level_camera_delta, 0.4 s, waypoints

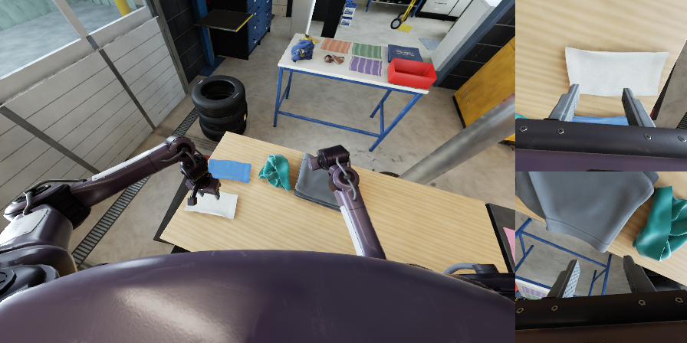R 259 608 417, 14 86 49, -96 24 -14, 60. L -197 665 297, 0 100 0, -98 0 22, 58. Base. Head 0 58. Camera 1642, 0 85 53, 100 0 0

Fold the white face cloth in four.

R500500500 L500500500500500500500 B540518526
